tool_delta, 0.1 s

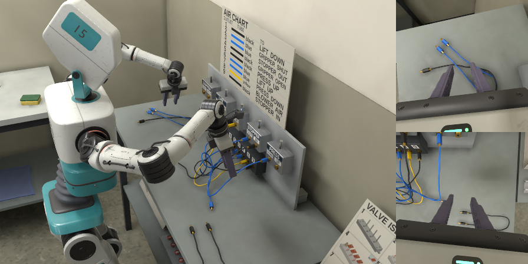R 119 931 1269, 27 96 7, 26 0 -97, 45. L -134 1054 2003, -16 89 44, 94 0 34, 45. Base. Camera 2010, 0 52 85, 100 -1 0

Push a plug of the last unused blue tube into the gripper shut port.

R500500500 L533484523513502475502
